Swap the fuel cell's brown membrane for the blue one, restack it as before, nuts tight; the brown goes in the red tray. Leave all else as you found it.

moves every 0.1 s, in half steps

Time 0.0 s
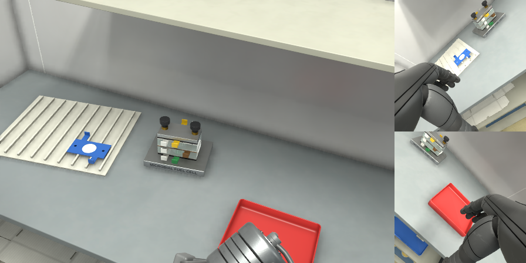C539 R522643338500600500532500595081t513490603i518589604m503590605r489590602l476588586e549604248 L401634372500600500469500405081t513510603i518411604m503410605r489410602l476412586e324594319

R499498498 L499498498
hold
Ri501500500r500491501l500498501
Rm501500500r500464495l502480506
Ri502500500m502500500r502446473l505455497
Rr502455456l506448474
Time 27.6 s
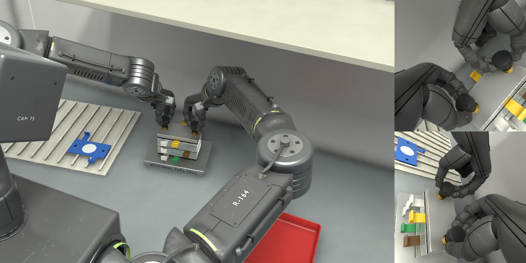C539 R505663462501600499433501574020t514522605i521554605m505555605r492534550l483533545e541617374 L485663467500600499466499406020t510477604i520444605m505445605r492466550l482467545e405595427

R499498498502382503500 L503498498503382501500t508484496r500500498l500500498e600506477
R496498498502414503500m500494498r500501498l500501498 L505498497503416501500
R496498498501452502500 L505498497503454501500
L505498497m499506498r500499499l500499499
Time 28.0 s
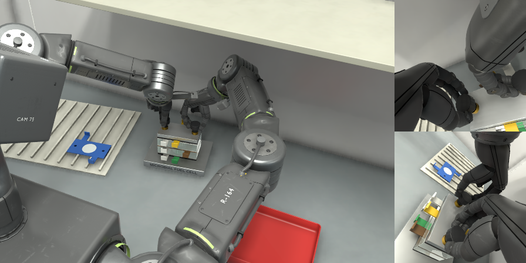C539 R505663462499600500407499537020t515521605i521554606m505555605r492535548l482534543e531623382 L485663467500600500511500401020t510478604i520444605m505445605r492466549l482467544e417596424

hold
Rt498516495i498493498r499501499l500501500
hold
Rt499508498i499496499m500497499 Lt504492498i499503499m500503499
Rt501500500i501500500m500499500r501499501l500499500 Lt500501500i500501500m501500500
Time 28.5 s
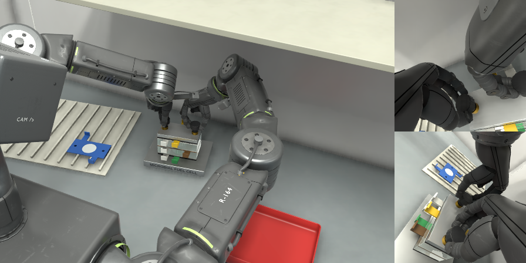C539 R505663462499600499407499536021t514521605i520554606m505555605r491536547l482535543e530623383 L485663467500600500512500401021t510478604i520444605m504445605r492465548l482466543e417596424

R499498498501522497500t500499500i501501500m500501500 L503498498500522500500i500499500m500499500
R501498497501560497500t500499500i500502500m500502500e555478464 L503500498498560501500t501501500i500498500m500498500
R501498497499594498500t500499500i500503500m500503500 L501498497498596501500t501501500i500497500m500498500e418520531
R499498494500614500500t500498500i500503500m500503500 L498498497500614500500t501502500m500498500
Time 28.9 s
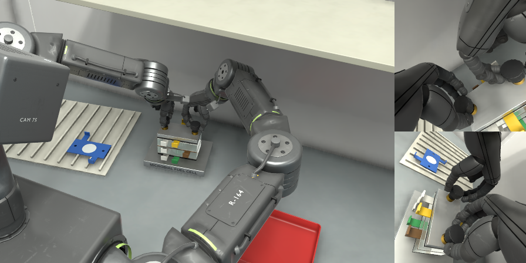C539 R506663463501600499425501566026t515519605i521558606m505557605r492534548l482534543e537620378 L486663467499600499477499403026t510481605i520442605m504442606r492465548l482466543e411596426

R497498495501620502500 L496498498502622499500i500499500
R497498495503622501500t500499500 L495498499502624499500i500501500
R497498495503622501500t499501500i499502500m500501500r499500502l500500501 L496498500501624497500t501501500i500501500m500499500r500500501l500500501
R498498497503622501500t498501500r499499505l501499504 L497496502501624497500t502500500r500500503l500501503
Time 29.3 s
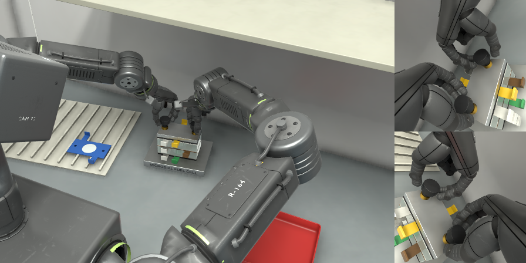C539 R506663462500600499486501599029t514518605i521559606m505559605r492534549l482534544e541606372 L485663466498600500419498442028t510482604i520442605m504441606r492465548l482466544e397604431

R499496498503624501500i499501500l500499504 L497498502500622496500i500499500
R500496500503626501500t499501500 L498498501500624496500m501499500r500500503l500501503
R501496502502626499500r500500502 L498500501500624496500t501499500r500500503l501501503e548574507
R502498499502626499500l500500501 L499500498500626496500l501500503
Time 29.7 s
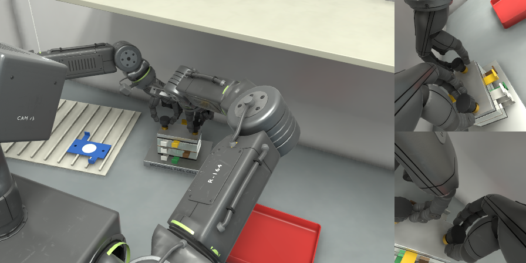C539 R506663462499600500554501584028t513519605i520560606m505559605r492533554l482533547e530597377 L485663467499600500400499509028t512482605i520441605m505440606r492465552l482467548e397617434

R499496498501604497500r500500502l501499502 L500498496500604496500l501501502
R498498497501566497500 L500498493500566496500r500500502l500500501
Rl501500501 Lt501500500l500500501
Rl500501501
